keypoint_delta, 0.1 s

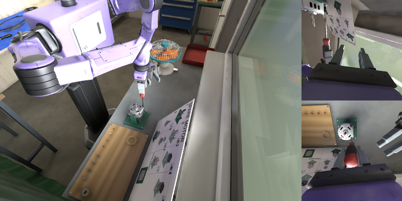R -35 527 528, 0 100 0, 18 0 98, 33. L 23 581 642, 44 6 -90, 90 1 44, 46. Base. Camera 755, 1 76 65, 100 -1 0

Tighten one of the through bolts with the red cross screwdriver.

R500500501518500534482500467 L500500500 B500500500
